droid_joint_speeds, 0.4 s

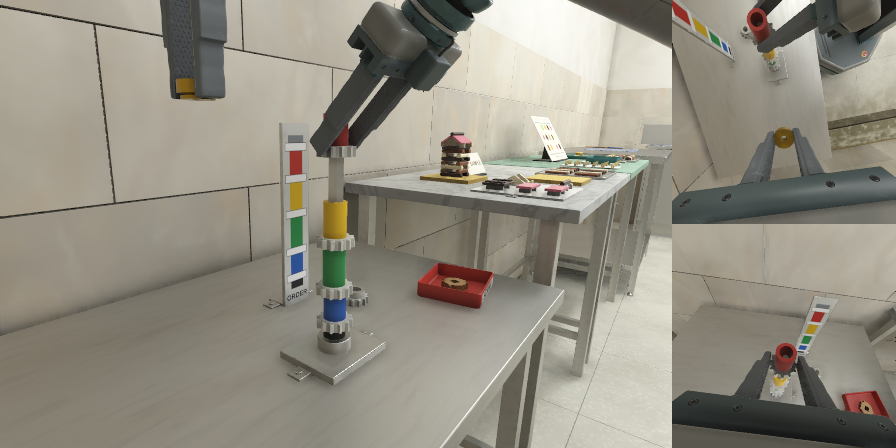R joints 120 -7 -106 94 -104 85 112, 648 131 302, 69 -14 -71, -20 -98 0, 48. L joints 129 34 -125 73 123 -90 106, 681 324 354, 0 0 -100, -97 23 0, 33. Torso joints 582. Base. Camera 385 588 318, 49 -84 -23, -86 -50 1

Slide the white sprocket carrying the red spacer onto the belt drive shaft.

[-0.11, -0.05, -0.13, 0.05, -0.12, -0.07, 0.15, 0.71, 0.00, 0.00, 0.00, 0.00, 0.00, 0.00, 0.00, 0.99, -0.002, 0.000, 0.000, 0.000]
